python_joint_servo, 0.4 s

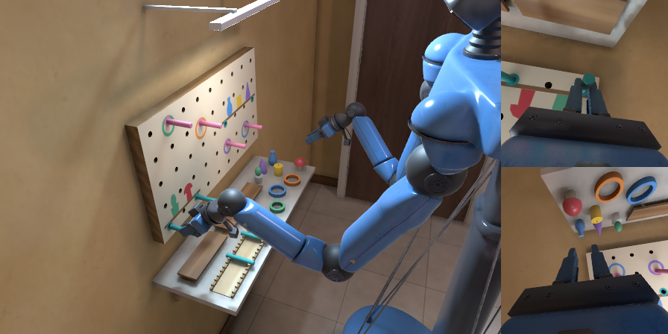R joints 35 3 127 26 -86 -26, 513 -401 178, 76 0 -65, 0 100 0, 27. L joints 6 22 101 5 -75 -5, 700 261 177, 74 0 -67, 0 100 0, 14. Torso joints 643. Base. Camera 143 951 949, 36 -76 -54, -91 -41 -5
right.servo_j([0.611, 0.047, 2.222, 0.450, -1.506, -0.454])
right.gripper.move(0.027)
left.servo_j([0.101, 0.386, 1.761, 0.080, -1.315, -0.092])
left.gripper.move(0.014)
torso.move(0.643)
base.move(0.000, 0.000, 0.000)

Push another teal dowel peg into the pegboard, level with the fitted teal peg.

right.servo_j([0.609, 0.049, 2.219, 0.449, -1.505, -0.453])
left.servo_j([0.099, 0.414, 1.714, 0.078, -1.297, -0.091])
left.gripper.move(0.000)
